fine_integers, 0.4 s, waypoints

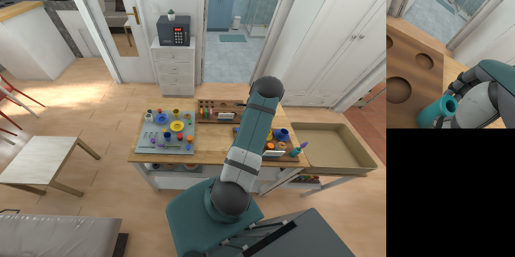R 516 -494 889, 3 -1 -100, 64 -77 3, 32, tips 15 24 124, 21 71 125, 4 71 125. Base. Head -24 53. Camera 8 143 1644, 55 -24 -80, -40 -91 0
51616,-49418,88913,29326,10694,406,3160,1524,2420,12429,2087,7095,12547,374,7065,12547,0,0,0,-4159,9203

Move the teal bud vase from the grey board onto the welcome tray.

51629,-49423,88165,29313,10720,439,1695,1523,2817,12328,2087,6788,12446,374,6861,12445,23,0,-4,-4159,9203
